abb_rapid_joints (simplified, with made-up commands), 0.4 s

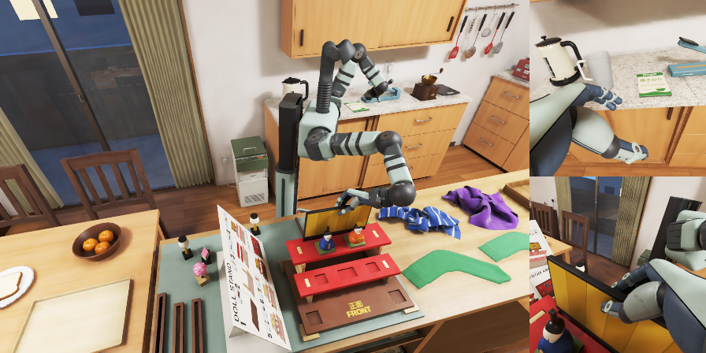R joints 114 10 -72 81 52 -101 113, 204 -559 283, -56 -36 -74, -63 77 10, 6, tips 12 28 105, 16 47 106, 4 46 105, -11 42 102. L joints 168 7 -12 131 62 -21 115, 304 498 261, 35 53 -77, 83 -55 0, 66, tips 13 0 105, 20 -78 105, 5 -79 105, -9 -34 55. Torso joints 671. Base. Camera 189 -1243 942, -27 74 -62, 95 31 -3
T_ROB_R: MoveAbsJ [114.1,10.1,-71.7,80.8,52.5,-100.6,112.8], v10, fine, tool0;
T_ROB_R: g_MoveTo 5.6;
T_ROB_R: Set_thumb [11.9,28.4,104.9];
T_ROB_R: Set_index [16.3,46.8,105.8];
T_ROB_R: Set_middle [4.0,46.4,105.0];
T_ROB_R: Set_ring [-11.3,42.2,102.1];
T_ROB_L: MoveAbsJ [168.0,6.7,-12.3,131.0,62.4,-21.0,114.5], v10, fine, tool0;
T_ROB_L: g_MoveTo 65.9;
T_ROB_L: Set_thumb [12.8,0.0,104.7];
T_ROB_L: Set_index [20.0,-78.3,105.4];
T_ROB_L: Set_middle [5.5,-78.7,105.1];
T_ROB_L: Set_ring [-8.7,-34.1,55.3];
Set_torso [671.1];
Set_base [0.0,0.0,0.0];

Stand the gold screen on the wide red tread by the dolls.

T_ROB_R: MoveAbsJ [114.1,10.5,-70.1,80.9,53.6,-100.1,113.3], v20, fine, tool0;
T_ROB_R: g_MoveTo 0.0;
T_ROB_R: Set_thumb [11.9,44.4,98.9];
T_ROB_R: Set_index [17.3,36.8,102.8];
T_ROB_R: Set_middle [3.0,46.4,105.0];
T_ROB_R: Set_ring [-10.0,37.0,99.6];
T_ROB_L: g_MoveTo 66.3;
T_ROB_L: Set_thumb [12.8,0.2,104.7];
T_ROB_L: Set_index [20.0,-78.5,105.4];
T_ROB_L: Set_middle [5.4,-79.1,105.1];
T_ROB_L: Set_ring [-8.7,-34.1,55.4];
Set_base [-0.1,-0.1,0.0];
